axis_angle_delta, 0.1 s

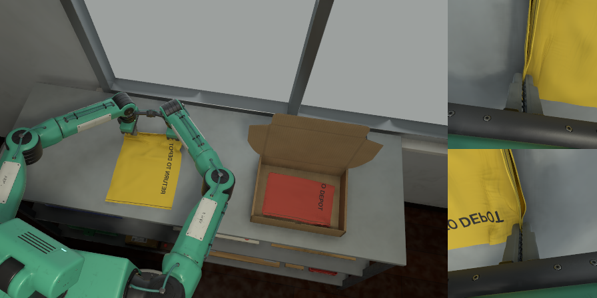R 745 -96 39, 0 0 -100, 100 0 0, 2. L 741 89 40, 0 0 -100, -100 -1 0, 3. Base. Camera 9 -415 1457, 45 7 -89, 16 -99 0

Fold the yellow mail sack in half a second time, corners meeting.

right position: -2.8 0.0 3.6; rotation: 0.03 -1.00 0.00 6.0; gripper: 0.0
left position: -2.8 0.0 3.5; rotation: -0.06 -1.00 0.00 5.5; gripper: 0.0
base: 0.0 0.0 0.0
